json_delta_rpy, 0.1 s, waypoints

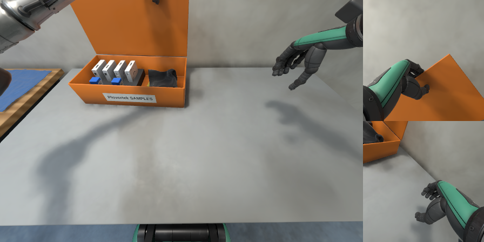R 504 -299 162, -1 0 -100, 99 14 -1, 52, tips 14 14 124, 21 80 125, 4 80 125, -13 81 121, -28 83 109. L 765 80 296, 66 -3 -75, -75 6 -66, 20, tips 15 -32 123, 21 -68 125, 4 -66 125, -12 -65 122, -28 -72 109. Base. Head 0 38. Camera 198 0 367, 60 0 -80, 0 -100 0

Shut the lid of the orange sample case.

{"right": {"position": {"x": -0.6, "y": 0.0, "z": -0.5}, "thumb": {"thumb_x": 0.1, "thumb_y": -0.2, "thumb_z": 0.0}, "index": {"index_x": 0.0, "index_y": 0.2, "index_z": 0.0}, "middle": {"middle_x": 0.0, "middle_y": 0.6, "middle_z": 0.0}, "ring": {"ring_x": 0.0, "ring_y": 0.2, "ring_z": 0.0}, "little": {"little_x": 0.1, "little_y": 0.0, "little_z": 0.0}}, "left": {"position": {"x": -6.5, "y": 0.7, "z": 0.8}, "rotation": {"roll": -0.2, "pitch": 0.0, "yaw": 0.2}, "grip": 0.09, "thumb": {"thumb_x": 1.1, "thumb_y": -10.3, "thumb_z": -2.7}, "index": {"index_x": -0.1, "index_y": 5.5, "index_z": -1.3}, "middle": {"middle_x": 0.0, "middle_y": 2.7, "middle_z": -1.0}, "ring": {"ring_x": 0.0, "ring_y": 1.6, "ring_z": 0.0}, "little": {"little_x": 0.2, "little_y": 6.1, "little_z": -0.1}}, "base": {"forward": -0.1, "left": -0.3, "turn_left": 0.0}, "head": {"pan": 0.1, "tilt": 0.0}}
